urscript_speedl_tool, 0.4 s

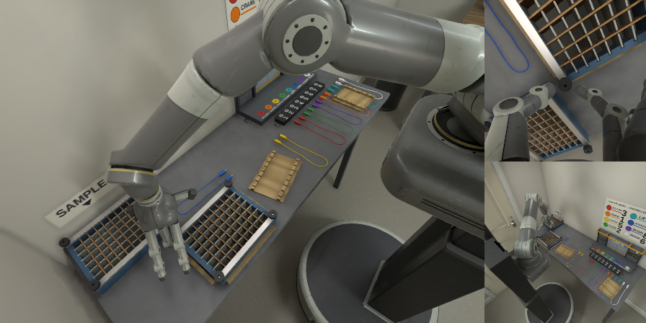R -251 669 318, 0 100 0, 25 0 -97, 33, tips 0 -29 176, 30 125 157, 0 27 178, -30 125 157. Base. Camera 1556, -6 77 64, 100 7 0

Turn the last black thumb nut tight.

speedl(in_tool([0.002, 0.001, 0.015, 0.00, 0.00, -1.33]), a=5)
rq_move(200)
set_thumb([0.000, 0.000, 0.000])
set_index([0.000, 0.000, 0.000])
set_middle([0.000, 0.000, 0.000])
set_ring([0.000, 0.000, 0.000])
set_base([0.000, 0.000, 0.000])
